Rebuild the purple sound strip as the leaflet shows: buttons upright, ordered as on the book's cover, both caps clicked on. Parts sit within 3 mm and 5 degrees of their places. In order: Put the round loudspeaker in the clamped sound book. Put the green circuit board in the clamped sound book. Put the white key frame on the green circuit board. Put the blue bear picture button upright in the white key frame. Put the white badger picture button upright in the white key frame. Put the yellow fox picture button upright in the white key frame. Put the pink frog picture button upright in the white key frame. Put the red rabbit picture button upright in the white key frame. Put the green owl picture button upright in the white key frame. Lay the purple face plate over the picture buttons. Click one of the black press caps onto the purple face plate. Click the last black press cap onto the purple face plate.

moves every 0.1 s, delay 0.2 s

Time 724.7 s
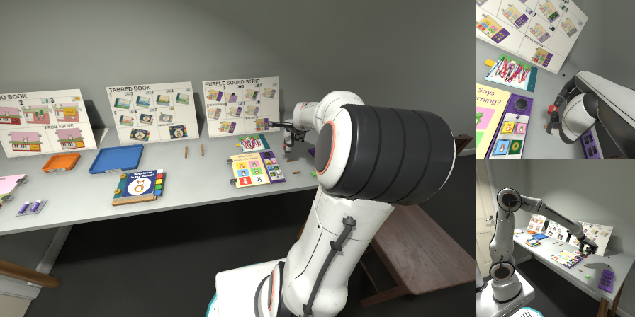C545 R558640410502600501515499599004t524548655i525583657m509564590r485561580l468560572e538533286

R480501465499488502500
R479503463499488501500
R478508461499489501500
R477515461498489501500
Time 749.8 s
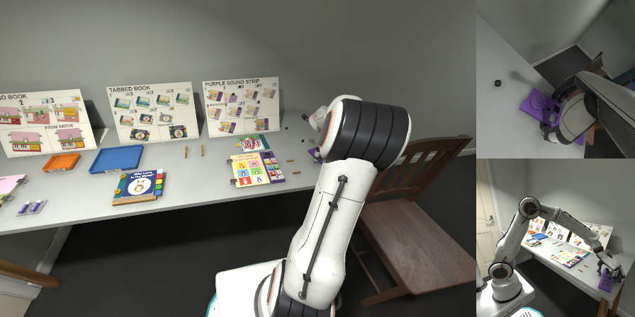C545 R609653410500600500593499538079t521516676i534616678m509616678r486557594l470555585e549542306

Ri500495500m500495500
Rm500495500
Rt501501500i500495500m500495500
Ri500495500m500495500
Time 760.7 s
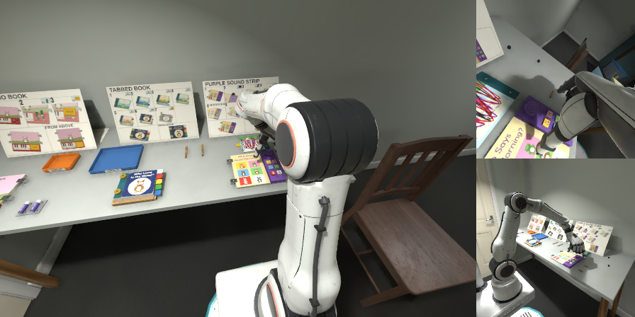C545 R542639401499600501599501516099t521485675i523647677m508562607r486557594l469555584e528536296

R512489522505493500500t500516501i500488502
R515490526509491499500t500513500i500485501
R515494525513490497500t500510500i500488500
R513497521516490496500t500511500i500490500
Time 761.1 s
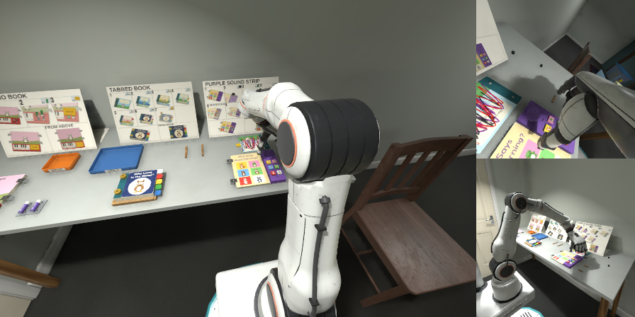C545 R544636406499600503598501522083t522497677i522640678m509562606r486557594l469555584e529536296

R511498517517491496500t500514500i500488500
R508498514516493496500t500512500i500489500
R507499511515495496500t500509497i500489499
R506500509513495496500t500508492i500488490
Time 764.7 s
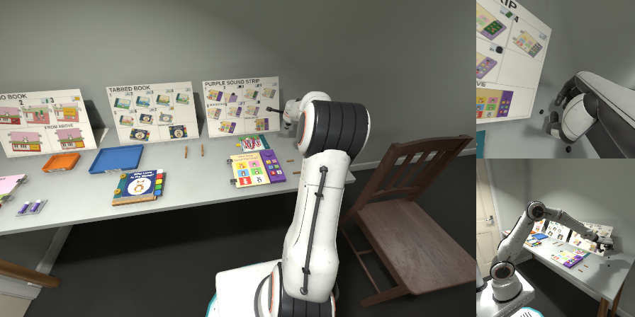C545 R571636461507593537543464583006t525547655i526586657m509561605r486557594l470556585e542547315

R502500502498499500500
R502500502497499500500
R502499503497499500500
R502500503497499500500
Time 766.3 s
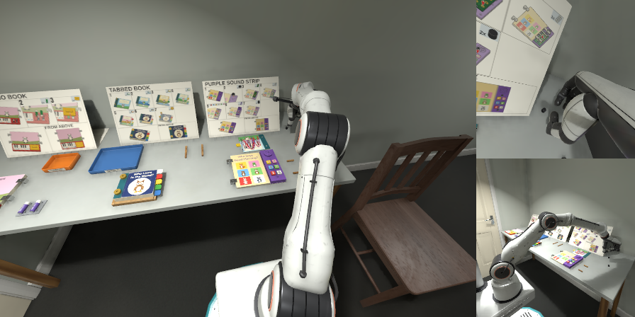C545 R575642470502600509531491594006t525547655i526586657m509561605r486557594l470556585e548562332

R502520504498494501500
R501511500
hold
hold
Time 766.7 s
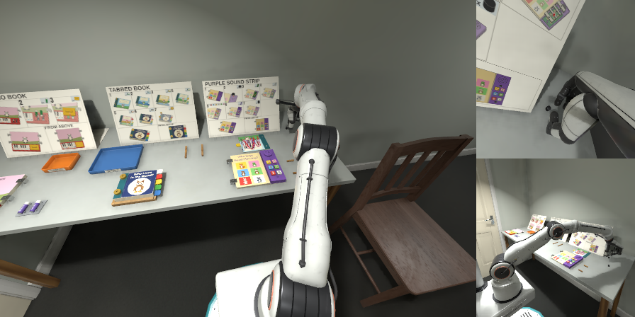C545 R577653473500600499521501598006t525547655i526586657m509561605r486557594l470556585e552575340

hold
R497502505500500499500
R495504509
R496506506
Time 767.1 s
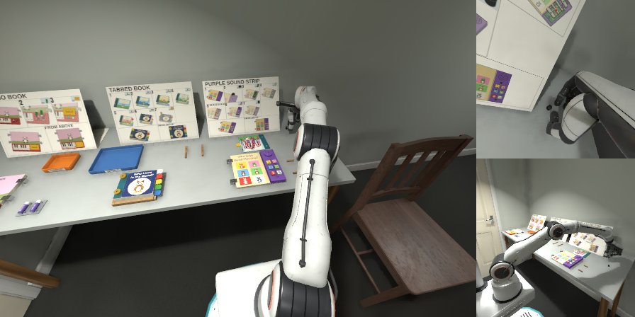C545 R577653473499600500521500598006t525547655i526586657m509561605r486557594l470556585e552575340

R499505501
R500505499
R499505499
R499503499
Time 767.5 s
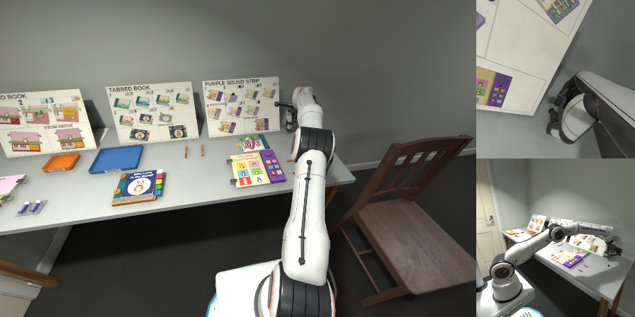C545 R576656476500600500521500598006t525547655i526586657m509561605r486557594l470556585e552579342

hold
hold
hold
Rt500505500i500495500
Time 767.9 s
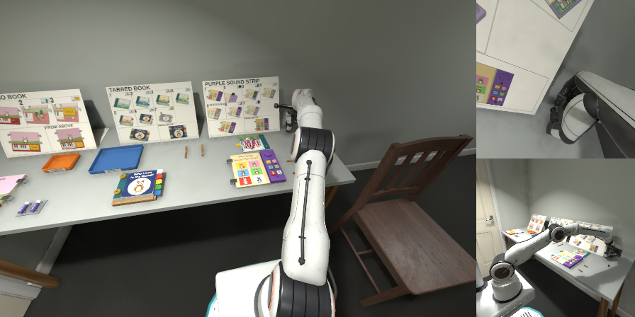C545 R576658476500600500521500598006t525547655i526586657m509561605r486557594l470556585e552579342

hold
Ri500495500
Rt500503500i501495500
Rt500498500i500499500
Rt500501498i500498498m500500499r500500499l500500499
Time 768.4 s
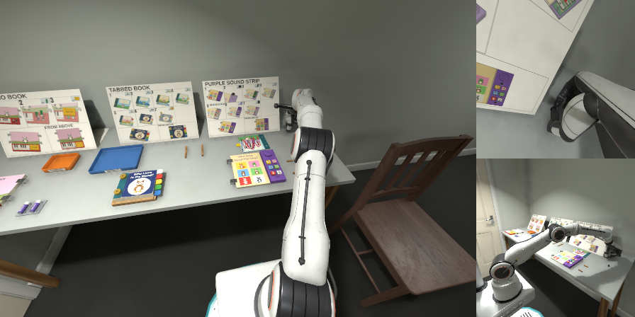C545 R576658476500600500521500598000t525551655i526582657m509561605r486557594l470556585e552579342

R500499499t500502498i500497498m500500496r500500496l501500496
Rt500504498i500496498m500499495
Rm500500495r500500496l501501496
Rm500500496r500501496l500501497
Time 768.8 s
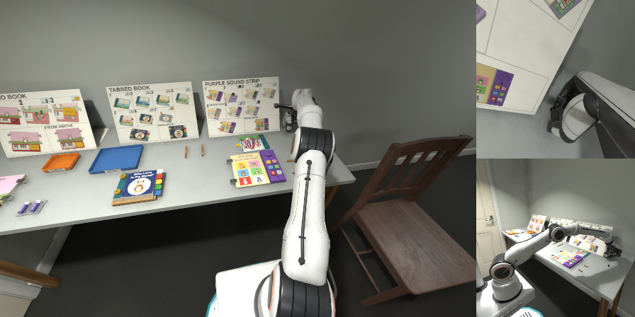C545 R576658476500600500521500598000t525551654i526580656m509561604r486557592l470556583e552579342

Rm500501497
Rt500504499m500501498r500501497
hold
hold
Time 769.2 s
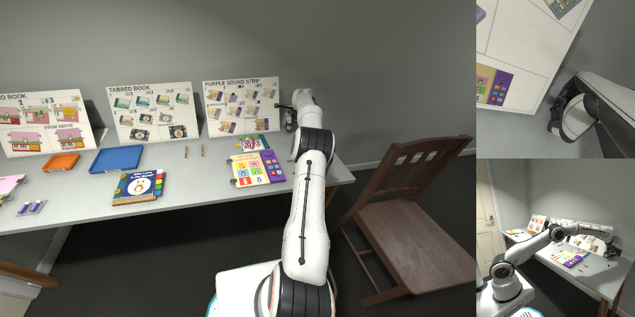C545 R576657476500600500521500598000t525551654i526579656m509562598r486558587l470557579e552579342

R499489499
R498478497500501500500
R494468488500503500500
R489467477500505500500t501504499i501496499m500500498r500501499l500501498
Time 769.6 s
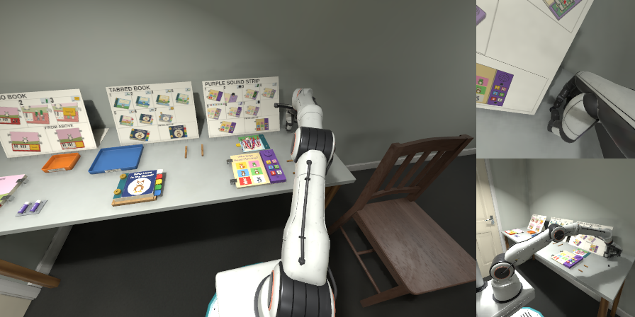C545 R576656476500600500521500598000t524552654i526579656m509562597r486558586l470557578e552579342

R485473470500505500500
R483482465499506500500t501506498i501495498m500500497r499501497l500501497
R482490462499507500500t501507497i501494497m500501497r499501497
R481494460499507500500t501508497i501493497m500501496r500501497l501501498
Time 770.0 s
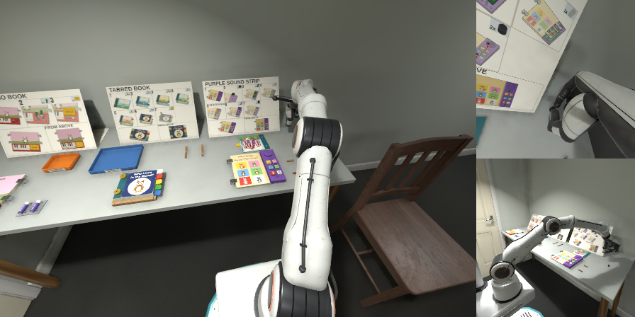C545 R572644468500600501527499596000t524553655i526579657m509562596r486559585l469557577e548565334

R480497459498508500500r500501497l501501498
R480498459498508500500m500500497r500501497
R480499459498508499500
R481500459498508499500
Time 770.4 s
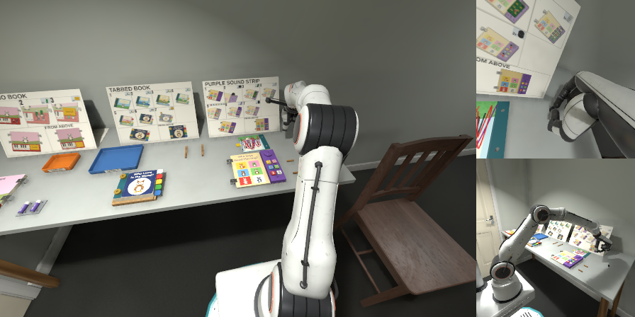C545 R564641452500600501538499593000t524553655i526579657m509563591r486560582l469559574e542550320

R479500458498509500500t502507496m500501499r500501499l500500499
R478500456499509500500
R477501453499509500500
R476502450498509500500
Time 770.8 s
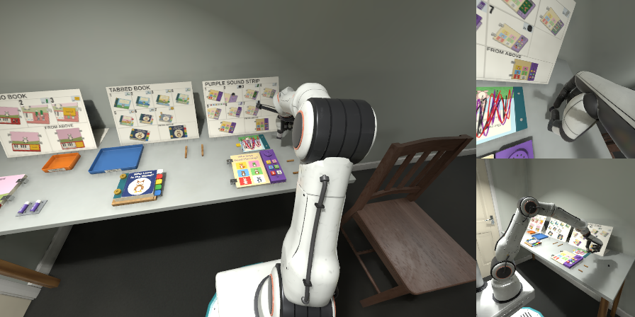C545 R555641434500600501549499587000t524553655i526579657m509564589r486561580l469559573e537540306

R476506449498508500500
R478510452498507500500
R483514465498505501500
R491514481498503501500
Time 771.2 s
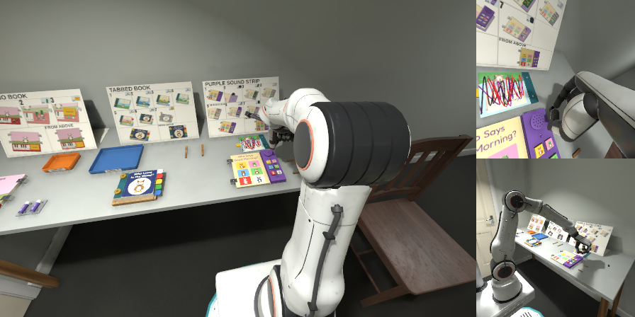C545 R546642414501600502560498580000t525553655i526579657m509564589r486561579l469559572e533534290

R497511492
hold
hold
R500499499499500500500
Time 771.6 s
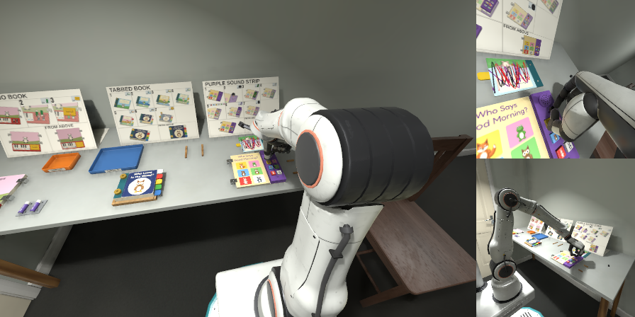C545 R541647404500600501564499577000t525553655i526579657m509564589r486561579l469559572e532533285

hold
hold
R502501499
R503502499500501500500
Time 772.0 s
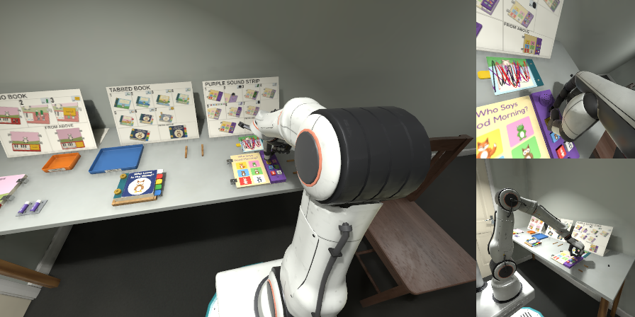C545 R541648404500600500564500577000t525553655i526579657m509564589r486561579l469559572e532533285

R502503499
R500503500t501507497i501492495
hold
R500500499
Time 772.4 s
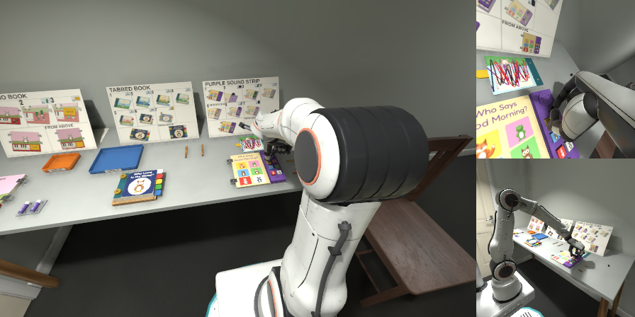C545 R541648404500600500565500576000t525553655i526579657m509564589r486561579l469559572e532533286

hold
hold
R501499499501500500500
hold
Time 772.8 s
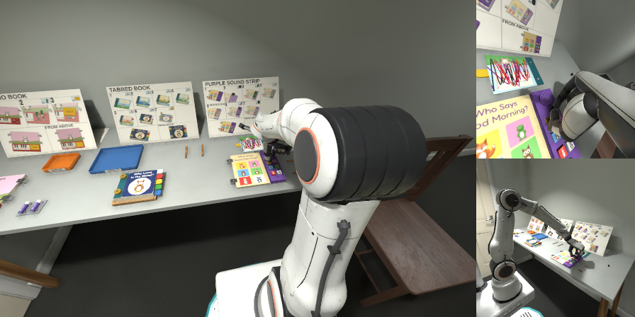C545 R541649404500600500565500576000t525553655i526579657m509564589r486561579l469559572e532533286

hold
R500500499
R500502499
R500504499
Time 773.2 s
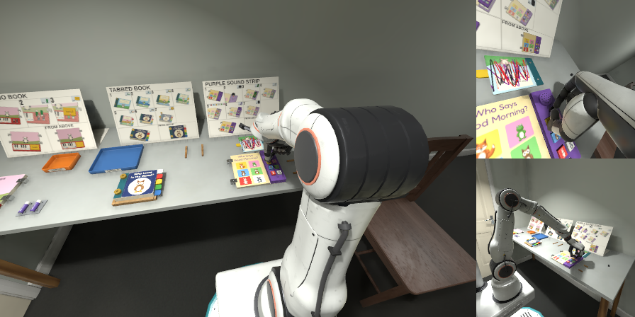C545 R541649403500600501565499576000t525553655i526579657m509564589r486561579l469559572e532533286

R501506499
R501506499
R501505499
R500507499
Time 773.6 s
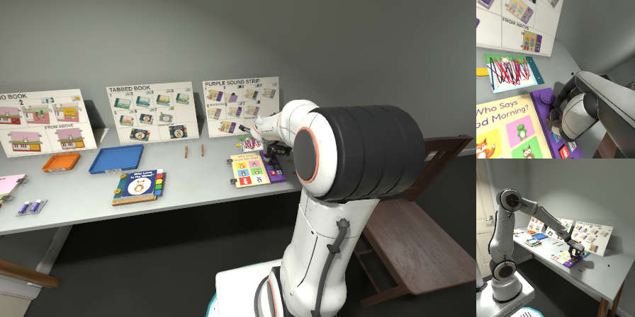C545 R541651403500600501565499576000t525553655i526579657m509564589r486561579l469559572e532533287

hold
R500506499
hold
hold
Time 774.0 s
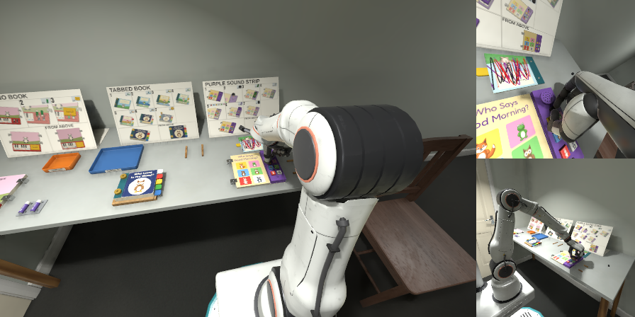C545 R541652404500600501565499576000t525552654i526579656m509564589r486561579l469559572e532533287

R501503499
R501501499
R500499499
R500497499
hold
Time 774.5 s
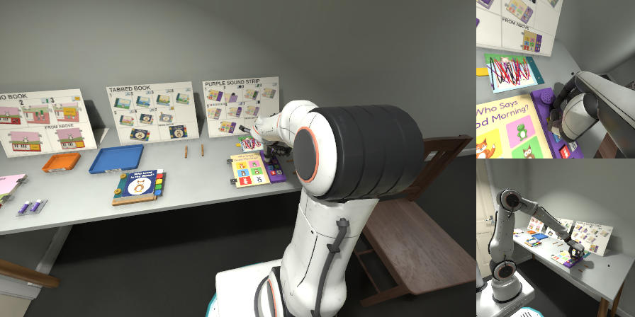C545 R541651404500600501565499576000t525552655i526578656m509564589r486561579l469559572e532533287

R501497499
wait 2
Rt501504498i501497498
Rt499500500i500501500
Rt500499500
Rt500498500i500502500
Rt500497500i499503500
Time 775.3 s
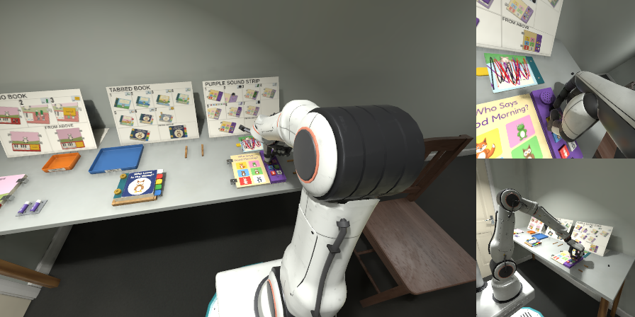C545 R542651403500600500565499576000t525553655i526579657m509564589r486561579l469559572e532533287

Rt500495500i499506500m500498506r500498505l501498504
Rt500497499m500497510
Rm500497511r500496506l501497505
Rm500500505r500498507l501499506
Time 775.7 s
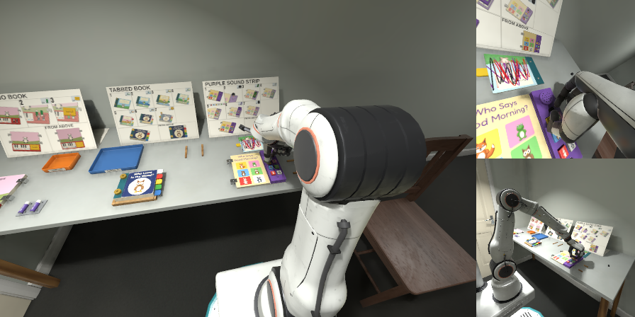C545 R542651403500600501565499576003t525549655i525583657m509564590r486560581l469558573e532533286

Rm499500503r500499506
Rm499500503r500500506l500500505
Rm500500503r500500503
Rm500500503r500500503l500500502
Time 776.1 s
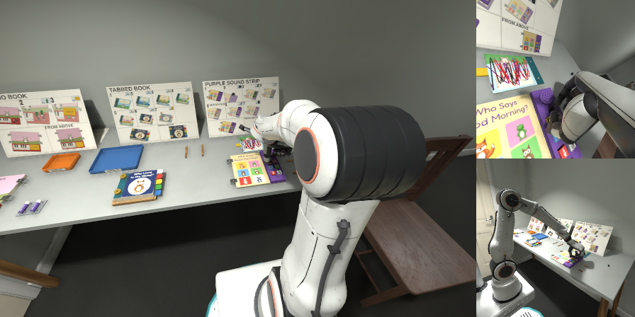C545 R542651403500600501565499576005t525548654i525586657m509561600r486557590l470556581e532533286

R500499500m500501503l501500501
Rl501500501
R503493501t500499500i500501500
R508483505
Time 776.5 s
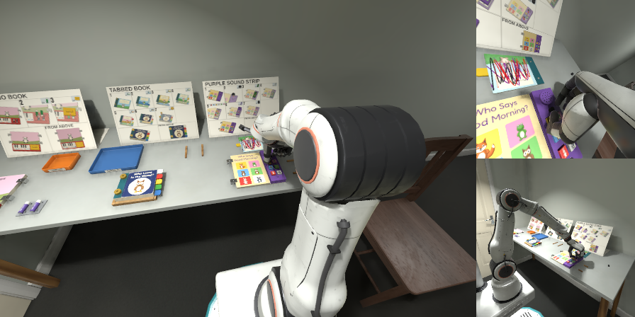C545 R542651403500600501565499576005t525548654i525586657m509561604r486557594l470556584e532533287

R519478514500502500500
R533481525500505501500
R543488532500507501500
R547493535500508500500
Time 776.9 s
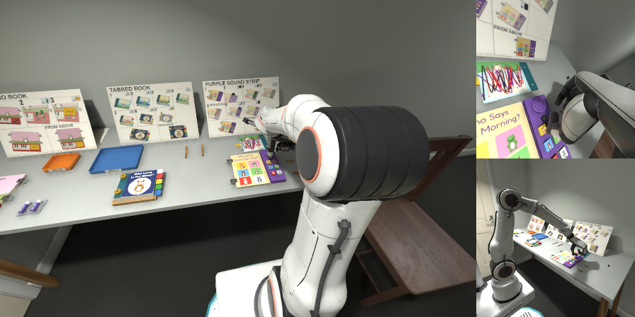C545 R545645407500600501566499575006t525547654i525587657m509562605r486557594l470556584e533533287

R547497535500508499500
R547499536501508499500
R548502536501508499500
R547505535501508499500
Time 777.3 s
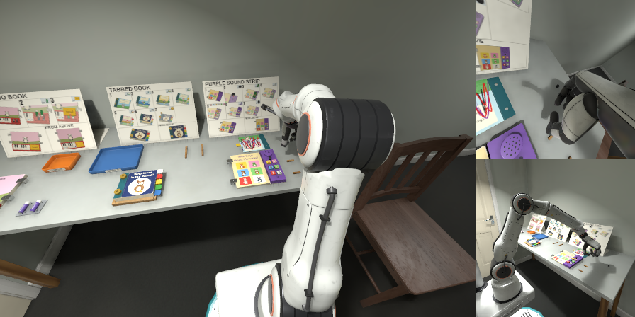C545 R564641421499600499574501568007t525547654i525587657m509562605r486557594l470556584e537538300

R544511533502507499500
R537519528502506498500
R527522520502505498500
R514521510
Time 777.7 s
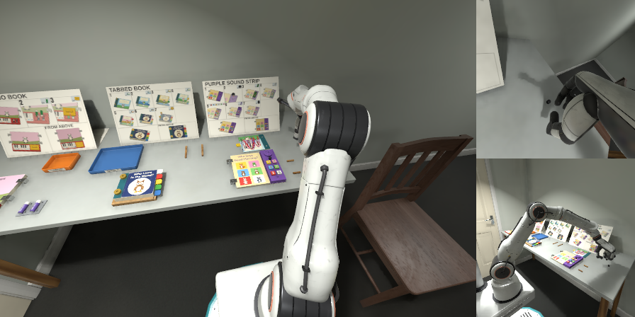C545 R584644436498600499581502559007t525547654i525587657m509562605r486557594l470556584e543547316

R505515503501502499500
R500507501501501499500
hold
hold
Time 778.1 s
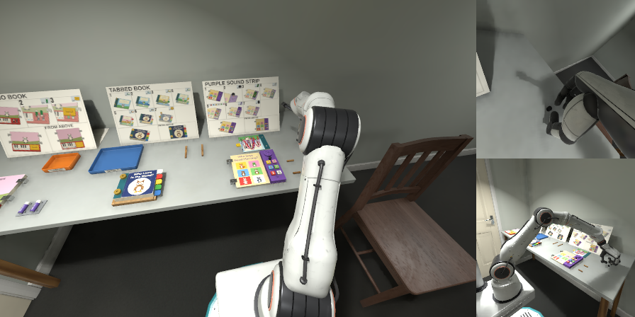C545 R592653442499600500584501555007t525547654i525587657m509562605r486557594l470556584e547554324

hold
R500499499
hold
R502502502
R503504505500500499500
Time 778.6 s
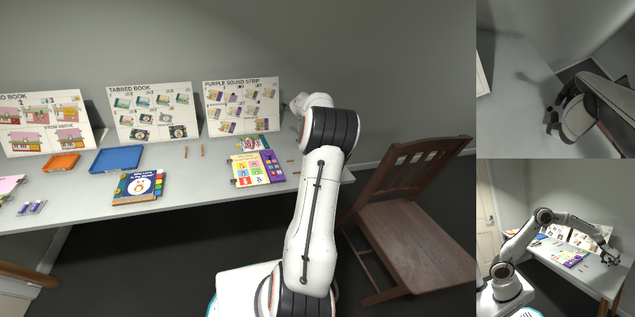C545 R592653442500600500584500555007t525547654i525587657m509562605r486557594l470556584e547554324

R502506504
R500505501
R500505499
R499505499
